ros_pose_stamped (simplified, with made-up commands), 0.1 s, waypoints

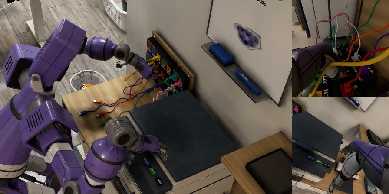R 339 -481 459, 0 0 -100, 100 0 0, 96, tips 15 -12 123, 21 106 124, 4 106 125, -13 107 122. L 688 172 164, 81 2 -58, -3 100 -1, 2, tips 16 -34 124, 16 -59 126, 7 -45 63, -10 -44 55. Base. Camera -61 -1308 1675, 30 64 -71, 92 -38 4
right_pose: {position: {x: 0.3395, y: -0.4813, z: 0.4592}, orientation: {x: -0.707, y: -0.707, z: 0.000, w: 0.000}}
right_gripper: {position: 0.0960}
right_thumb: {thumb_x: 0.0149, thumb_y: -0.0120, thumb_z: 0.1231}
right_index: {index_x: 0.0211, index_y: 0.1056, index_z: 0.1242}
right_middle: {middle_x: 0.0040, middle_y: 0.1063, middle_z: 0.1253}
right_ring: {ring_x: -0.0125, ring_y: 0.1067, ring_z: 0.1216}
left_pose: {position: {x: 0.6880, y: 0.1721, z: 0.1637}, orientation: {x: -0.014, y: 0.889, z: 0.004, w: 0.459}}
left_gripper: {position: 0.0024}
left_thumb: {thumb_x: 0.0158, thumb_y: -0.0344, thumb_z: 0.1241}
left_index: {index_x: 0.0162, index_y: -0.0586, index_z: 0.1256}
left_middle: {middle_x: 0.0066, middle_y: -0.0449, middle_z: 0.0629}
left_ring: {ring_x: -0.0098, ring_y: -0.0436, ring_z: 0.0554}
base: {forward: 0.0000, left: 0.0000, turn_left: 0.000}

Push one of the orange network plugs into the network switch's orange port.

right_pose: {position: {x: 0.3406, y: -0.4809, z: 0.4589}, orientation: {x: -0.707, y: -0.707, z: 0.000, w: 0.000}}
left_pose: {position: {x: 0.7022, y: 0.1740, z: 0.1635}, orientation: {x: 0.020, y: 0.888, z: -0.012, w: 0.460}}
left_gripper: {position: 0.0000}
left_thumb: {thumb_x: 0.0188, thumb_y: -0.0653, thumb_z: 0.1101}
left_index: {index_x: 0.0216, index_y: -0.0281, index_z: 0.1107}
left_middle: {middle_x: 0.0065, middle_y: -0.0450, middle_z: 0.0628}
left_ring: {ring_x: -0.0098, ring_y: -0.0437, ring_z: 0.0555}
base: {forward: 0.0005, left: -0.0004, turn_left: 0.000}
